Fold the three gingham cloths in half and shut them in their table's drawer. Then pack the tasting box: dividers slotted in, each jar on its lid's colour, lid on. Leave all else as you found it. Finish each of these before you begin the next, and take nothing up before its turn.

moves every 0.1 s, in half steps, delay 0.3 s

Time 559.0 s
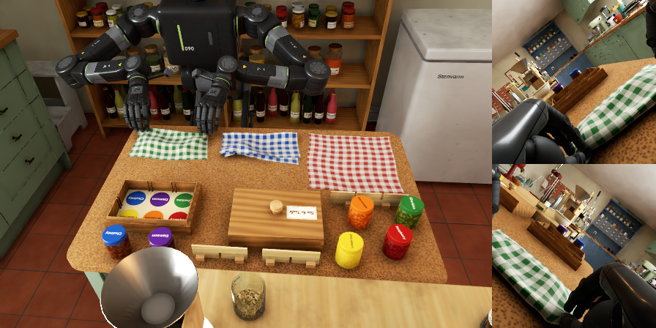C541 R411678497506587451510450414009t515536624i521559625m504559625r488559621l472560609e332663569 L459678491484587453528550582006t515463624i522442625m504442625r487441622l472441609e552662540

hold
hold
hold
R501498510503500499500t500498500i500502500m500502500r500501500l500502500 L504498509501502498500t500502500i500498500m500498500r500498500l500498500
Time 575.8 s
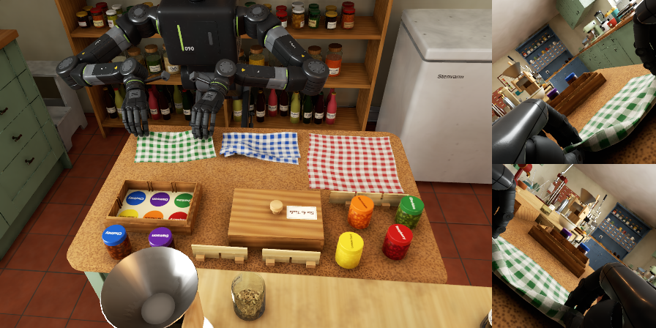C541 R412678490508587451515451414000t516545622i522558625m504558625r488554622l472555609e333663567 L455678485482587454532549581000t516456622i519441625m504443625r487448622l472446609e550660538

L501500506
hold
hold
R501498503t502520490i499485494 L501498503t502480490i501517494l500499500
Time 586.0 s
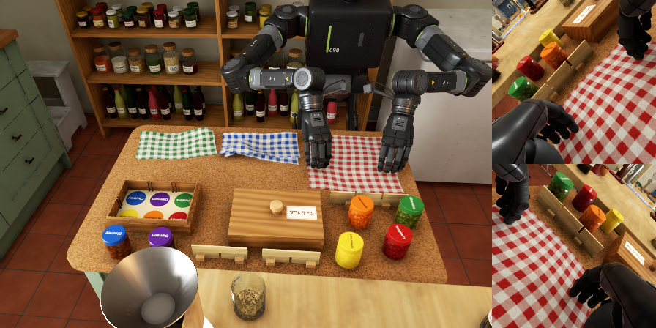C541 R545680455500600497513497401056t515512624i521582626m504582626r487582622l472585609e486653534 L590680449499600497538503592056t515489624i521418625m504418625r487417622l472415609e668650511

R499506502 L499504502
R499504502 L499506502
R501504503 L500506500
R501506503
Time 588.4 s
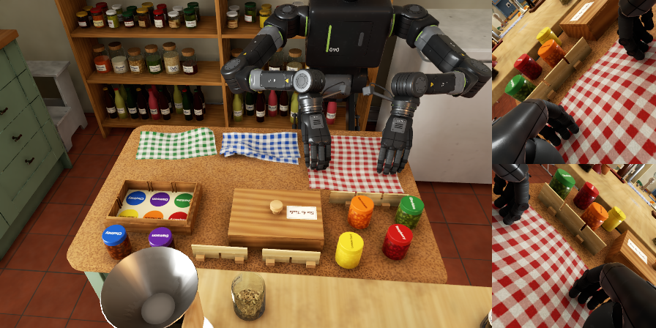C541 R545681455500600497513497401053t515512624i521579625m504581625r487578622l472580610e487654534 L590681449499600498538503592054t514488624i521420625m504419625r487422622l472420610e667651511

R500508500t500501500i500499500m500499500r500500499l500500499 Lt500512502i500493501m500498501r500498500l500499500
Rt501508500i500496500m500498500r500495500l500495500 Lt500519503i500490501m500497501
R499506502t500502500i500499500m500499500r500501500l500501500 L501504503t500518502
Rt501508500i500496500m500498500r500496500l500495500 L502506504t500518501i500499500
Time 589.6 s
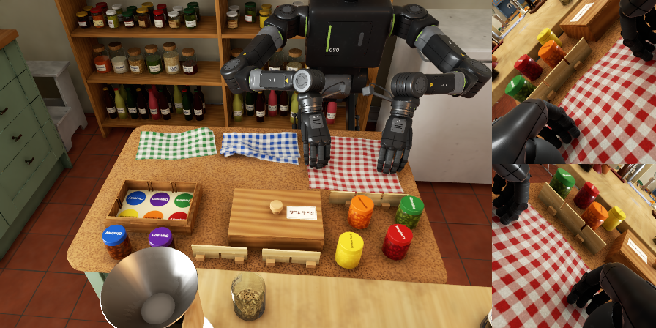C541 R545681456500600498513498401045t515514625i521572625m504574625r487572622l473575609e486654534 L590681449499600497538503592038t515478624i521425625m504425625r487426622l472425609e667651511

Rt501506499i500500501m500500501r500501500l500501500 Lt500508502r500498500
Rt502514498i500496499m500498500r500497500l500497500 Lt500510502
R499508497t501504500i500501501m500501501r500501500l500501500 Lt500505502i500500501m500501501r500501500l500501500
Rt501511499i500498499m500499499r500496500l500496500 Lt500505501
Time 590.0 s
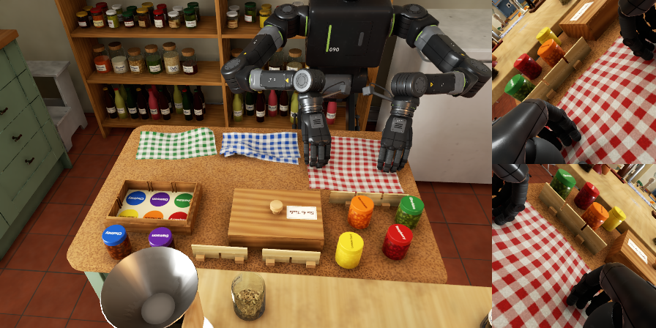C541 R545681456500600498513497401039t514516624i521567625m504572625r487569622l472571609e487654534 L590682449499600497538503592029t515473623i521430625m504429625r487428622l472426610e667651511

Rt500503500i500502500m500501500r500503500l500503500 Lt501505501m500501500
Rt501510499i500498499m500498499r500497500l500497500 L501508503t501506501
Rt500502500i500504501m500499501r500503500l500503500 Lt501500500i500502499m500502499r500505500l500505500
R500506500t501510499i500499500m500499500r500498500l500498500 Lt501495499i500504499m500503499r500507500l500506500
Rt501522496i500493498m500497499r500498500l500498500 Lt501491498i500506499m500503499
Rt503533492i500486496m500494498 L502508501t501490498i500505499m500503500
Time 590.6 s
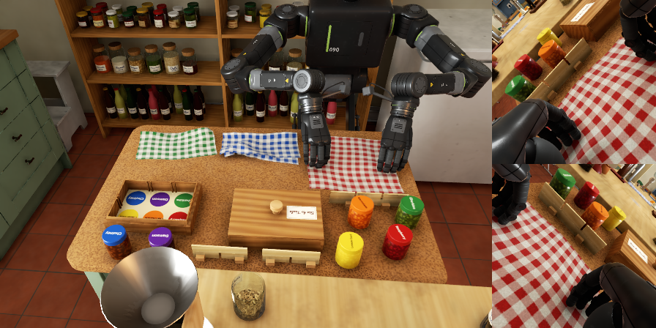C541 R545682455500600498513498401039t515515624i521566625m504572625r487569622l472571610e487654534 L590681449499600497538503592031t515475624i521428626m504429625r487428622l472427610e667651511

Rt500500501i500505501m500499501r500503500l500503500 Lt500503501i500498501m500499501r500496500l500496500
Rt500501501i500501502m500498501r500498500l501498500 Lr500495500
R500504500t499497502i500500501m500498501r500494500l501494500 Lt500500501i500499500m500500501r500501500l500501500
Rt500499501i500496500 Lt501493499i500504499m500502499r500505500l500506500
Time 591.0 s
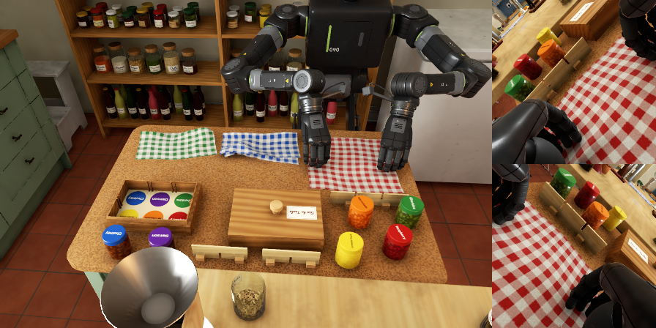C541 R545682456500600498513498401018t516531622i521560623m504568624r487566622l472568610e487655534 L590682449499600497538503592024t515473623i521434624m504432624r487435622l472432610e667651511

R501508503t499498501i500496500m500498500r500494500l500494500 Lt501488498i500507499m500504499
Rt499497501i500499500r500496500 L502508501t501490498r500503500
R499508502r500498500 Lt502485496i500506498m500504499r500502500l500502500
R499510502t499495501i500503500m500500501r500503500l500503500 Lt500501501i500496501m500499501r500497500l500496500
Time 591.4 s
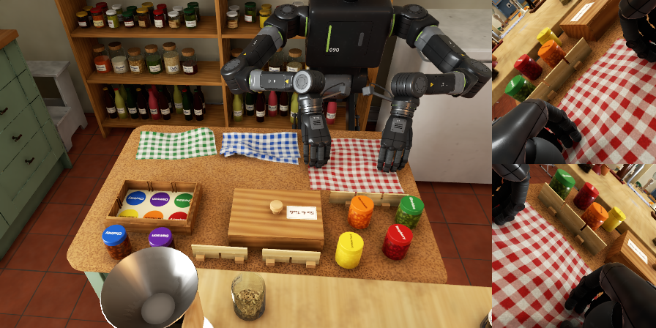C541 R545682455500600497513497401015t516534622i521560624m504566625r487562622l473564610e486655534 L590681449499600497538503592026t515474624i521433625m504432625r487434622l472432610e667651511

R500500500500500500500t499494502i500506501m500501501r500507500l500507500 L500498500500500500500
Ri500506501r500508500 Lt500505502
Rt499493502m500502500l500505499 Lt500505501
Rt499493502m500502500 Lt500505501
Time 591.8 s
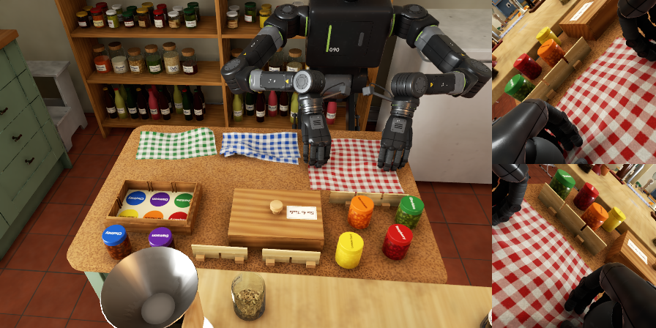C541 R545682455500600496513496401014t516533622i521560625m504565625r487559622l473561610e487655534 L590682449499600497538503592016t515469623i521439624m504436624r487437622l472435610e667651511

Rt499493502 Lt500505501
Rt499492502 Lt500505501
Rt499491501 Lt500505501
Rt499491501 L501502503
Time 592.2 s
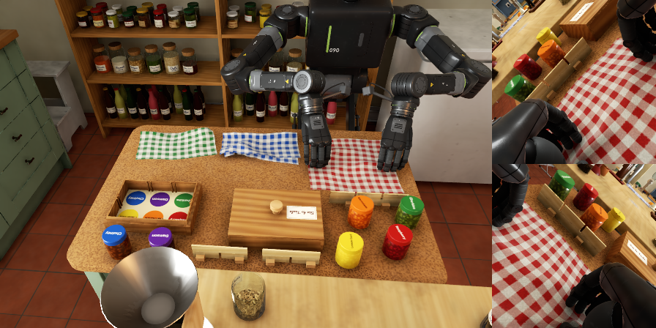C541 R545682454501600496513496401020t516531624i521566626m504566625r487567622l472568609e487655534 L590681449499600498538503592022t515471624i521434625m504434625r487434622l472431610e667651511

Rt499490501 L501504503t500505501
R500506504
Rt499491501 L501506503
R498508503t500498501i500498500m500499500r500496500l500496500 Li500501500m500501500l500501500
R499508502t500504499i500496499m500498499r500493500l500494500 L500506500
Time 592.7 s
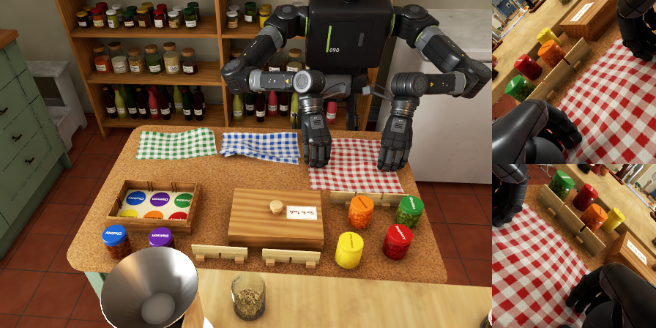C541 R545681455501600496513496401023t515528624i521566626m504567625r487567622l472569609e486655534 L590681449499600497538503592023t515472624i521434625m504434625r487434622l472431610e668651511

Rt500501501i500498500m500498500r500498500l500499500 L500508500t501500500r500503500l500504500
R500508500t500503499i500498499r500496500l500496500 Lt501494498i500503499m500501499r500506500l500506500
R499508497t500498500i500500501r500502500l500501500 L498508499t501489497i500505499m500502499
R500508496t500502500i500499500r500499500l500498500 L499506497t502484496i500507498m500504499
Rt501508498i500496499m500498499r500497500l500497500 L499506494t503476492i500510497m500505498
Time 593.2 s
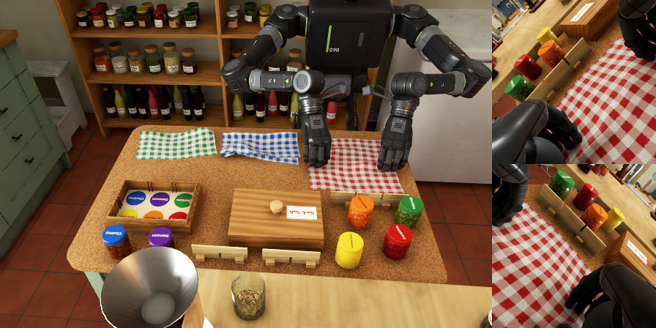C541 R545682455501600496513496401020t515530624i521563625m504565625r487562622l472565609e487655534 L590681449499600497538503592022t515472625i521434625m504435625r487434622l472432610e667651511

Rt500502501i500499500m500498500r500500499l500501500 Lt503476491i500510497m500506498r500501500l501501500
R499508497t501507498i500496499m500498499r500496500l500497500 L499504497t501487495i500507498r500502500l501502500
R499506497502500501500t500500501i500502500m500500501r500502500l500502500 L499504502501500498500t500494498i500506499m500502501
Rt500507499i500498500m500499500r500498500l500497500 L499504502503500499500t500498499i500505499m500500501r500503500l500503500
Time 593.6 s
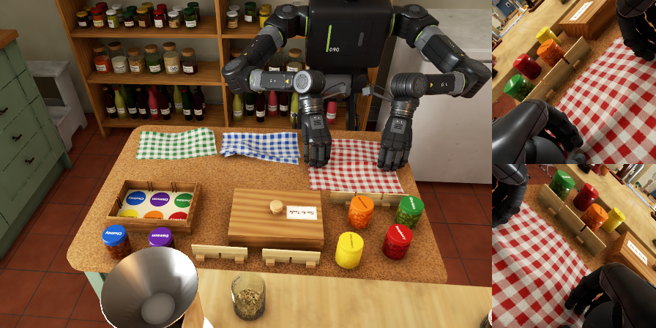C541 R545682454501600497513497401020t515529624i521562625m504564625r487561622l472563609e487655534 L590682449499600498538503592003t516458621i521441624m504438624r487439622l472437610e667651511

R501504498502500501500t501514496i500496499m500497499r500498500l501497500 L499506502504500498500t499502501i500503500m500499501
R500506500502500501500t500504500i500502501m500499500r500502500l501502500 Lt499503502i500502500m500499501r500502500l500502500
Lt499505502i500500501m500498501
Rt500500501i500502501r501500500l500501500 L501508503503502499500
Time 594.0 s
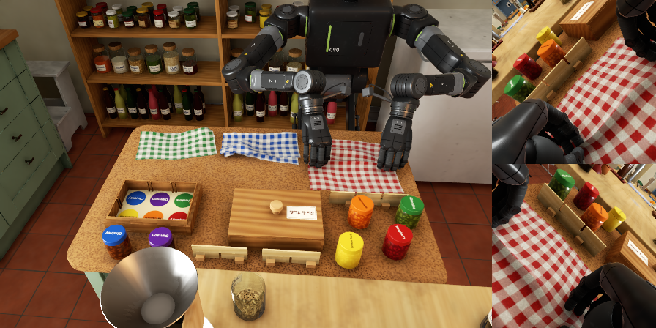C541 R545681454500600498513498401019t515528625i521561625m504563625r487561622l472562609e487654533 L590682448499600498538503592000t517455621i521441624m504442624r487442622l473440610e666651511

Rt500505499i500496499m500498500r500494500l500494500 Lt500505501i500499501m500498501r500498500l500498500
R501506503t500510497i500492498m500496499 L501508503t500505502i500498501r500497500l500497500
Rr500495500l500495500 Lt499506502r500496500l500496500
Rt501512497i500495499m500497499 L501508506t500502501r500501500l500500499
